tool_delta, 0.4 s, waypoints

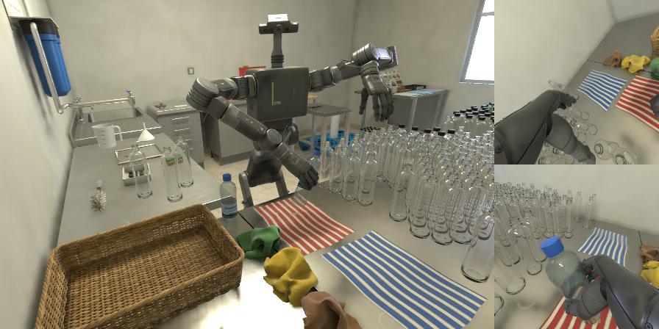R 227 463 959, 40 86 32, 61 1 -79, 50, tips 16 14 124, 21 78 125, 4 80 126, -13 79 121, -27 75 109. L 435 211 947, 0 100 0, -12 0 99, 96, tips 15 12 123, 21 -106 124, 4 -106 125, -13 -107 122, -28 -104 102. Base. Camera 604, -2 38 93, 100 4 0

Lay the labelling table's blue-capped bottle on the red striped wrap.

R480506500497473505486t501524496i500488498m501492498r500498500l500500500 L501500500 B500500500
